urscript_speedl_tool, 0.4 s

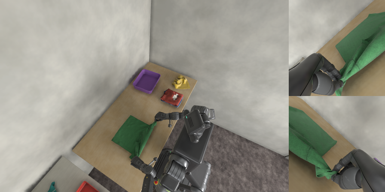R 123 1339 702, -30 95 10, -90 -32 29, 0, tips 15 44 124, 21 56 126, 3 44 124, -13 47 121, -28 49 109. L -71 1339 322, -24 95 20, 73 31 -61, 0, tips 15 -39 125, 20 -52 126, 6 -50 127, -12 -47 121, -28 -49 109. Base. Camera 1383, 0 80 60, 100 0 0

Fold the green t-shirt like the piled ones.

speedl(in_tool([-0.001, -0.001, 0.001, 0.00, 0.00, 0.00]), a=5) # right
rq_move(255) # right
set_thumb([0.000, 0.000, 0.000]) # right
set_index([0.000, 0.000, 0.000]) # right
set_middle([0.000, 0.000, 0.000]) # right
set_ring([0.000, 0.000, 0.000]) # right
set_little([0.000, 0.000, 0.000]) # right
speedl(in_tool([0.000, -0.004, 0.003, 0.00, 0.00, 0.00]), a=5) # left
rq_move(255) # left
set_thumb([0.000, 0.000, 0.000]) # left
set_index([0.000, 0.000, 0.000]) # left
set_middle([0.000, 0.000, 0.000]) # left
set_ring([0.000, 0.000, 0.000]) # left
set_little([0.000, 0.000, 0.000]) # left
set_base([0.000, 0.000, 0.000])
